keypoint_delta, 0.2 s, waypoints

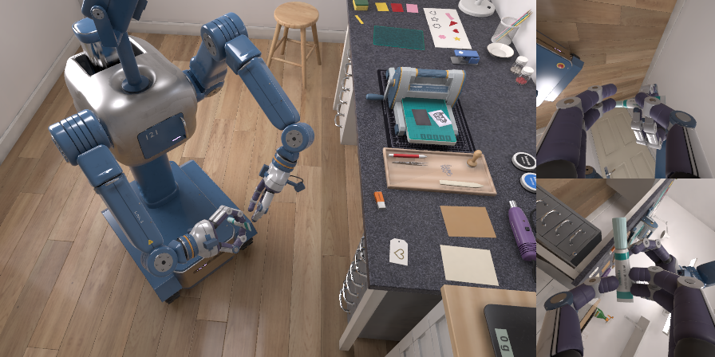R -61 866 522, 81 21 55, -20 -78 59, 12, tips 0 -17 129, 12 12 130, -12 13 130. L -30 868 556, -45 78 -43, 4 -47 -88, 25, tips 0 22 145, 12 -20 146, -12 -21 147. Camera 1002, 0 79 61, 100 0 0

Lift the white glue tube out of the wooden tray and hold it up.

R519508490499484511506499491t500517489i500487492m500485492 L506491502521498482530510485t500500500i500500500m500500500
